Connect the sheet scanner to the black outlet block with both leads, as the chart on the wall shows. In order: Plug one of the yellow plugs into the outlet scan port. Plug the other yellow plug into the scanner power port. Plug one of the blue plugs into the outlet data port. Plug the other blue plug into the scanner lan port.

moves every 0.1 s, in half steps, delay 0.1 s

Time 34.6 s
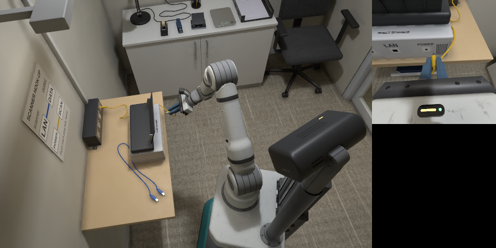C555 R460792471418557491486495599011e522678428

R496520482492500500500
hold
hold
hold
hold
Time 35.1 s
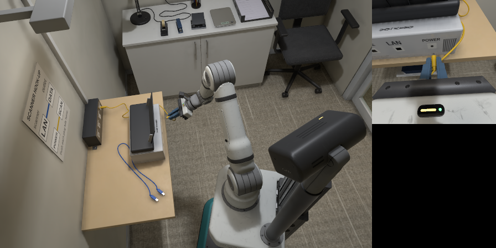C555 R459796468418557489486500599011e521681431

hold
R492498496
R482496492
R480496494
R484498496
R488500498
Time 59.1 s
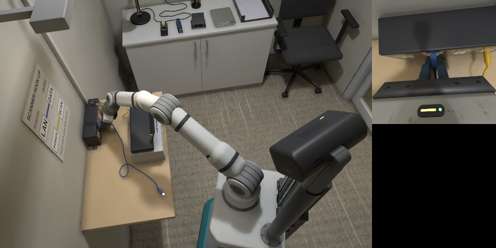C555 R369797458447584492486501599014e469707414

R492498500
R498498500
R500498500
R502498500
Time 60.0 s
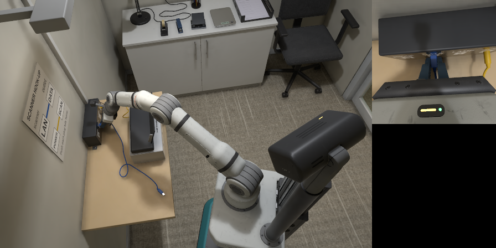C555 R369797458446584492486500599017e469706414

R500498500
R504494500
R510486500
R520470502
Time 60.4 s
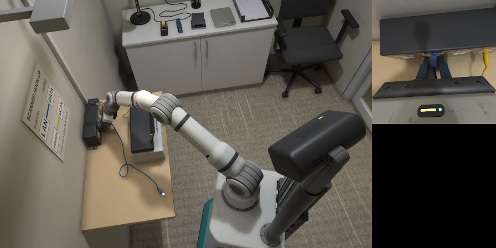C555 R370796458446584492486500599022e469706414

R530452504
R540438505
R544434503500498500500
R540444491502484498500
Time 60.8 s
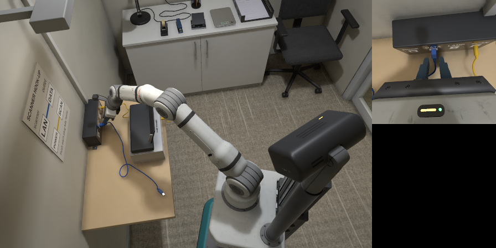C555 R377785459446584492486500599022e475697413

R534458476504470496500
R531468456502460494500
R533472436500452494500
R533478420498448494500
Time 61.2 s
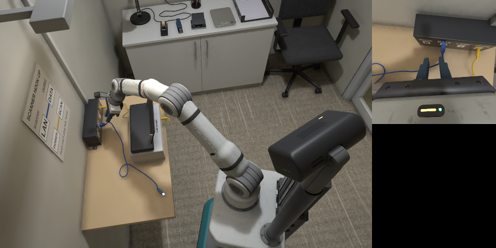C555 R384776453451585482463499593022e480689411

R533482414496448492500
R533488410496448492500
R533492406494448494503
R533494404492448496500
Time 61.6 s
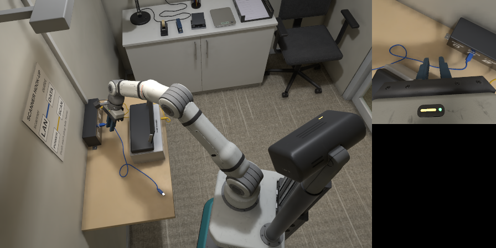C555 R392773434466587464431503572022e481684406

R535496406492448496505
R539502407492448496500
R543506411490448496503
R547508417488448494500
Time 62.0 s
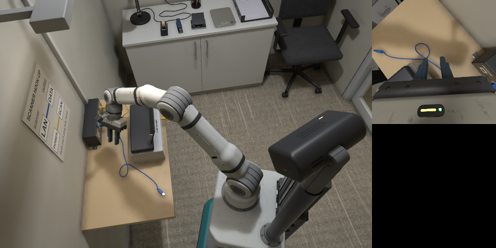C555 R400772414485585449409508540030e481682400

R551512421488450494500
R557516425488450496500
R559518429488448496504
R561522437486450496500
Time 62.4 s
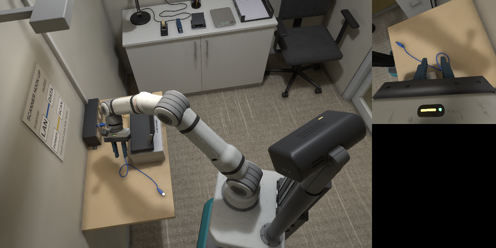C555 R412775397509580441401513503034e479681395

R563524441486450496500
R567526443484450496500
R569528445484450494500
R569532451484452496500
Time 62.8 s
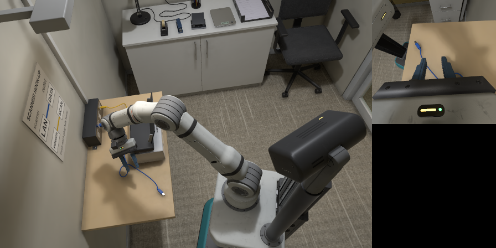C555 R426780384534573441408514464034e476681391

R569532453482452496503
R571534457480452496500
R567538459480452496500
R558540467482458498500
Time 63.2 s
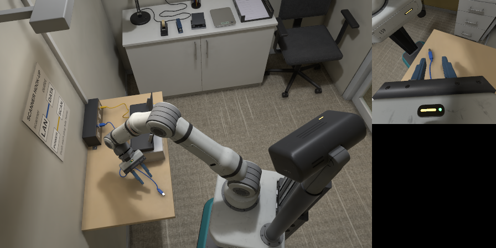C555 R442788375556564448427509432037e472683386

R548536473484464500500
R538528481488472500500
R526522486492480498500
R514512494496488500500
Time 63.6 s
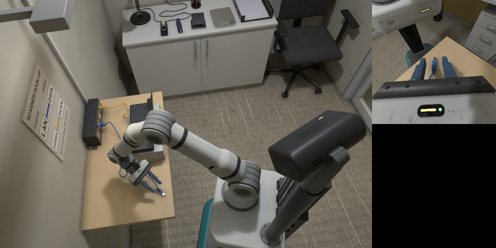C555 R451795369569558457446501416037e467687381

R504504498498496500500
hold
hold
R502522500500500500488
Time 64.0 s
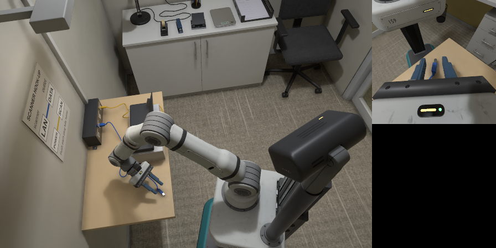C555 R453796369571557458449500414037e466688380

R504542500
R504544500
R502534500
R502522498
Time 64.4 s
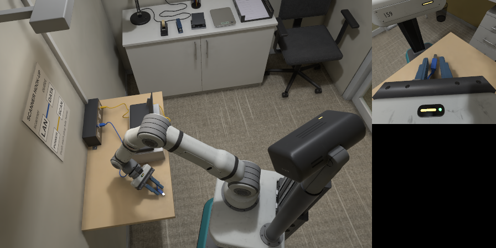C555 R453804369571557458449500414025e463692381

R502514498
R500508500
hold
R500506500502500502475
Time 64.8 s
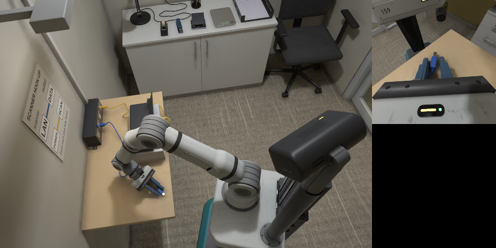C555 R453806368571557458449500414025e461694381

hold
hold
hold
hold
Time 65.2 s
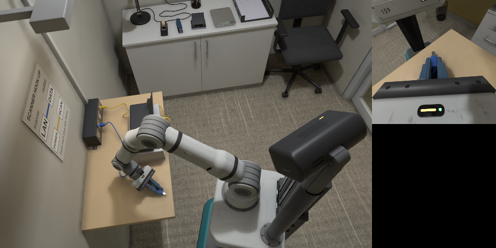C555 R453806369571557459449500414012e461694381

hold
R500502500
R500498500
R500486500
R498470500500500500500
R498458502
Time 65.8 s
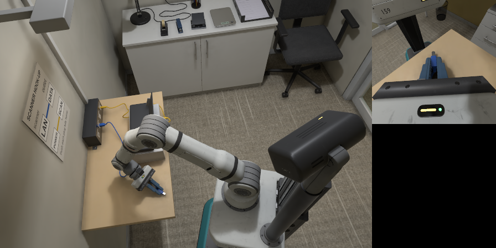C555 R453804369570558459449500414012e463692381

R498454502
R498462502
hold
R500496500
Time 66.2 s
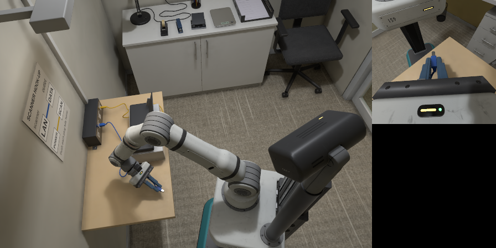C555 R453796369570558459449500414012e466688380

hold
hold
hold
R502490502504510500500
R506480502508520502500
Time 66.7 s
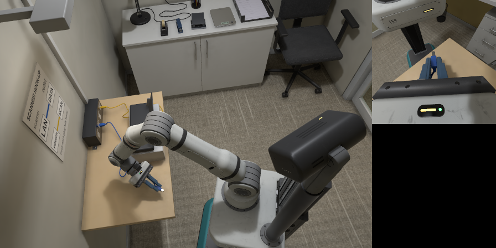C555 R453796369571558459449500414012e466687380

R510468504512528504500
R514462508516534504500
R516458510518540504500
R520456514520546502500
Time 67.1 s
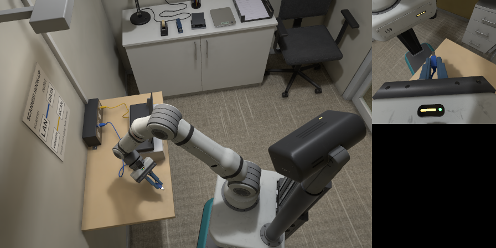C555 R454790370560563451433506426012e475679382

R524458516518548500500
R526462520516548498500
R526468524514548496500
R526472526512548494500
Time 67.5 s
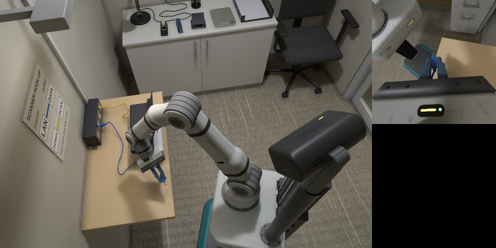C555 R460780374538572442410515460012e494665384

R528476528508550490500
R528482532506550488500
R525488536502548486500
R523490538496546484500
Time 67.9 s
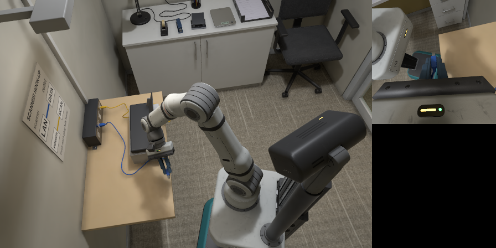C555 R465776380522573436403522492012e503661386

R521494540492546482500
R519498542488546480500
R517500546486546480500
R513502548484544482500
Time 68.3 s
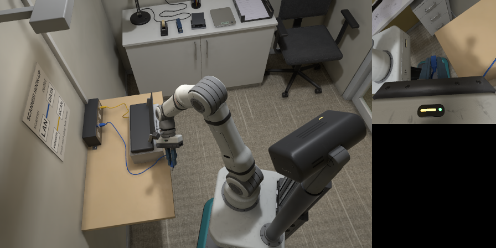C555 R470774389507568427410536524012e508661393

R513506548480542482500
R511508550478542482500
R509512554476542482500
R509514556476542484500
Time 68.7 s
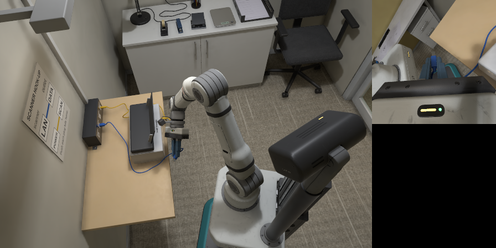C555 R472775399490557418428553545012e510666404

R507516556474542484500
R505518556474542484500
R503522558472540486500
R503522560470538488500
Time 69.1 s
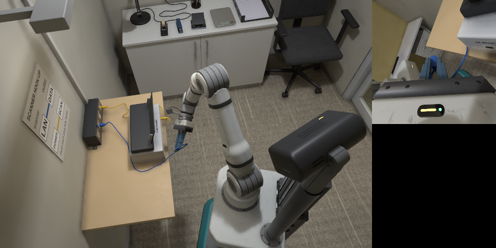C555 R474779412470543415452570553012e514673419

R499524560470538486500
R497526560468538486500
R493526560466536488500
R489528562464536487500
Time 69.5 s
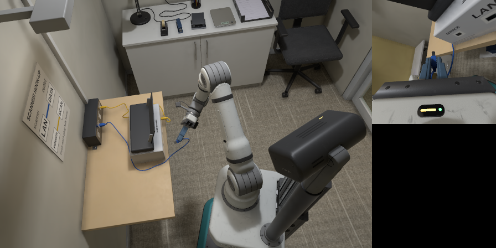C555 R474785427447526419478588543012e519688436

R481530560462534487500
R477530556462530487500
R471530550464524489500
R467528542466518492500
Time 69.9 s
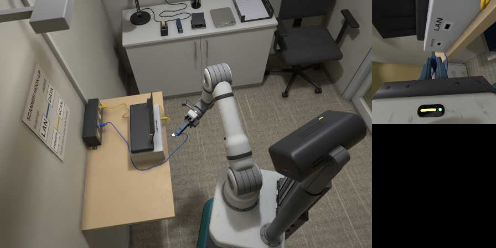C555 R470790438432512427493597523012e520698444

R470524530472510492500
R474518518478506494500
R484510508
hold
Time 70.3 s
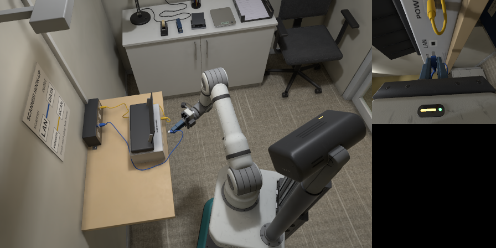C555 R464796445426501432500600501012e517709449

R500500500500500500500
hold
hold
R492496498
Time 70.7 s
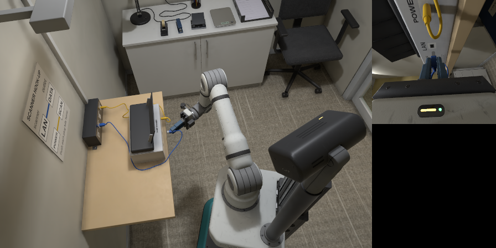C555 R463796445426500433501600500012e517710450

R482494496
R480496496
R484500498
R488500500
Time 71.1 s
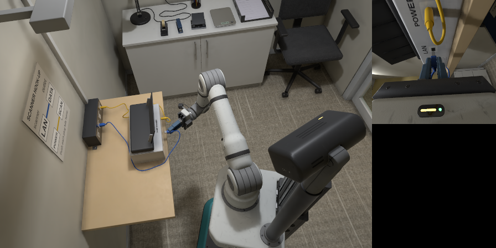C555 R459796445426501433501600500012e515710449

R488500498
R488500498
R488500498
R486498498
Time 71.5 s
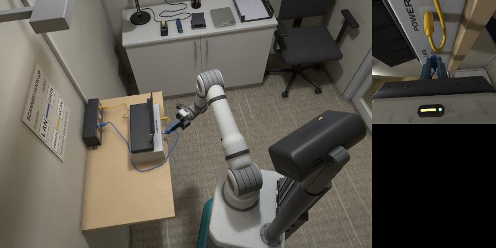C555 R457796444426500433501600500012e513710448

R478498498
R470500496500502500500
R464500495
hold
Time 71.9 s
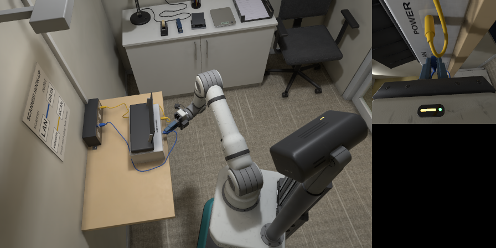C555 R454796444427500432501600500012e511710448

hold
R496500500
R500500502
R504500502
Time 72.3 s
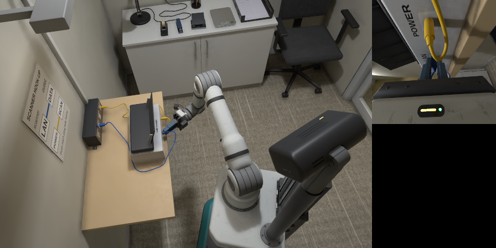C555 R454796444426500433501600500012e511710448

hold
R506500502
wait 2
R504500502500500500510
R502500502
hold
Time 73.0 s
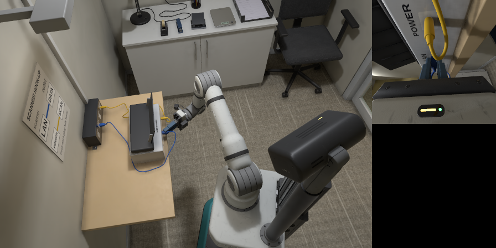C555 R454796444426500433500600500012e511710448

hold
R506500506
R514500512
R528498524
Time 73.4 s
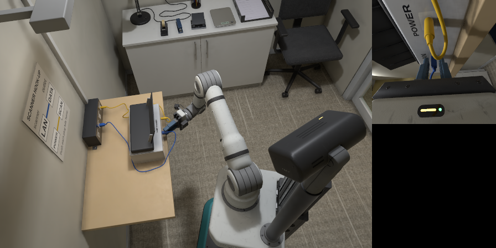C555 R454796444426500433501600500022e511710448

R540498535
R553500547
R561498555500500500538
R559484553
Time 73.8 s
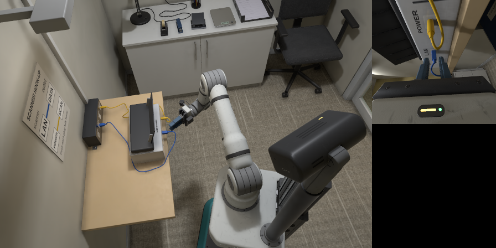C555 R465796454426500433500600500022e521713452

R549474543
R530480524
hold
hold
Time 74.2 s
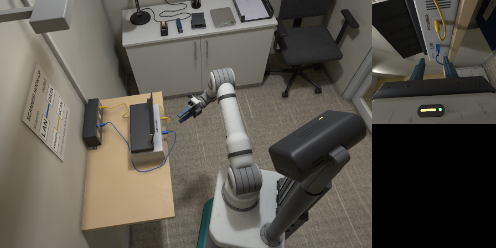C555 R473792461426500433501600500046e526712453

hold
R500500500
hold
hold
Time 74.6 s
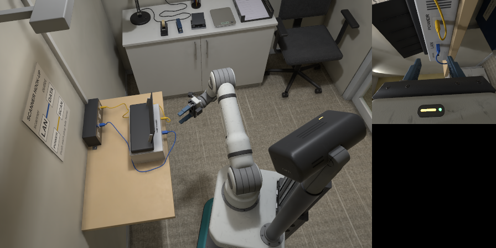C555 R473792461426500433500600500060e526712453

hold
hold
hold
hold
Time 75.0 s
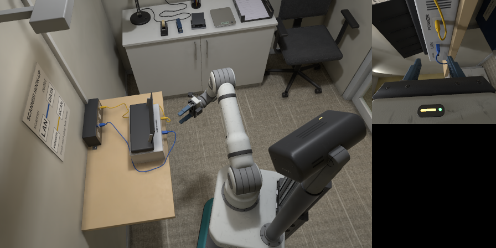C555 R473792461426500433500600500060e526712453

hold
hold
hold
hold
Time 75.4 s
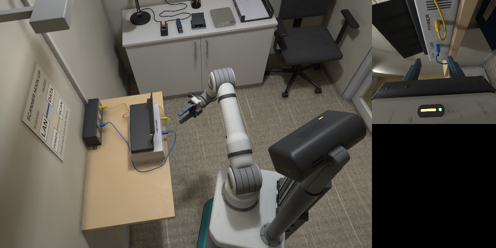C555 R473792461426500433500600500060e526712453

done
